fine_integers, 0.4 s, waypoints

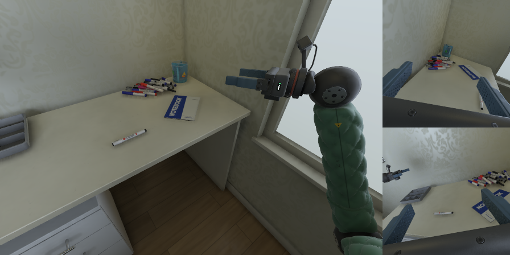R 595 -37 287, 34 93 -9, 92 -35 -18, 110. L 498 715 293, 85 -52 -9, -52 -85 3, 107. Camera 139 17 478, 76 12 -64, 16 -99 0
59477,-3717,28671,-15960,-9088,-12849,11000,49785,71548,29320,20042,-5303,18123,10700

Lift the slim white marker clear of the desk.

60374,7006,23247,-15173,-12816,-11112,9900,51407,69753,25836,21313,-8281,16382,9500
